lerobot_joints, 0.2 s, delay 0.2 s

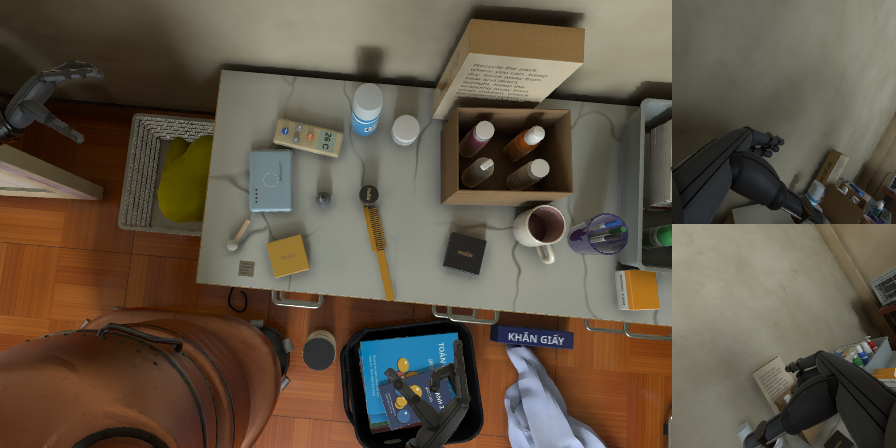R joints 102 51 9 115 -91 -90 73, 213 -491 327, 88 48 -6, 48 -86 18, 60, tips 13 -11 103, 13 88 104, 5 37 63, -8 33 59. L joints 32 78 18 84 80 60 -88, 534 34 291, -15 -99 -7, -97 16 -18, 81, tips 13 10 103, 18 -89 104, 3 -89 105, -11 -90 102. Torso joints 7. Camera 296 -359 1079, 12 1 -99, 9 -100 0
{"right_j1.pos": 102.1, "right_j2.pos": 51.5, "right_j3.pos": 8.5, "right_j4.pos": 115.3, "right_j5.pos": -90.6, "right_j6.pos": -89.6, "right_j7.pos": 73.4, "right_grip.pos": 75, "right_thumb_x.pos": 12.7, "right_thumb_y.pos": -10.5, "right_thumb_z.pos": 103.2, "right_index_x.pos": 13.1, "right_index_y.pos": 87.7, "right_index_z.pos": 104.3, "right_middle_x.pos": 4.7, "right_middle_y.pos": 37.2, "right_middle_z.pos": 63.1, "right_ring_x.pos": -8.1, "right_ring_y.pos": 33.3, "right_ring_z.pos": 59.5, "left_j1.pos": 31.7, "left_j2.pos": 78.1, "left_j3.pos": 17.8, "left_j4.pos": 83.9, "left_j5.pos": 79.5, "left_j6.pos": 59.6, "left_j7.pos": -88.5, "left_grip.pos": 100, "left_thumb_x.pos": 12.6, "left_thumb_y.pos": 10.3, "left_thumb_z.pos": 103.3, "left_index_x.pos": 17.8, "left_index_y.pos": -89.0, "left_index_z.pos": 104.3, "left_middle_x.pos": 3.3, "left_middle_y.pos": -89.5, "left_middle_z.pos": 105.3, "left_ring_x.pos": -10.6, "left_ring_y.pos": -90.1, "left_ring_z.pos": 102.1, "t1.pos": 6.7}

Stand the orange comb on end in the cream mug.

{"right_j1.pos": 100.0, "right_j2.pos": 53.7, "right_j3.pos": 8.4, "right_j4.pos": 115.0, "right_j5.pos": -87.6, "right_j6.pos": -86.2, "right_j7.pos": 70.1, "right_grip.pos": 50, "right_thumb_x.pos": 12.8, "right_thumb_y.pos": 4.7, "right_thumb_z.pos": 95.8, "right_index_x.pos": 12.9, "right_index_y.pos": 73.6, "right_index_z.pos": 95.7, "right_middle_x.pos": 4.7, "right_middle_y.pos": 37.0, "right_middle_z.pos": 62.7, "right_ring_x.pos": -8.3, "right_ring_y.pos": 33.3, "right_ring_z.pos": 56.7, "left_j1.pos": 31.7, "left_j2.pos": 78.1, "left_j3.pos": 17.8, "left_j4.pos": 83.9, "left_j5.pos": 79.5, "left_j6.pos": 59.6, "left_j7.pos": -88.5, "left_grip.pos": 100, "left_thumb_x.pos": 12.6, "left_thumb_y.pos": 10.3, "left_thumb_z.pos": 103.3, "left_index_x.pos": 17.8, "left_index_y.pos": -89.0, "left_index_z.pos": 104.3, "left_middle_x.pos": 3.3, "left_middle_y.pos": -89.5, "left_middle_z.pos": 105.3, "left_ring_x.pos": -10.6, "left_ring_y.pos": -90.1, "left_ring_z.pos": 102.1, "t1.pos": 6.6}
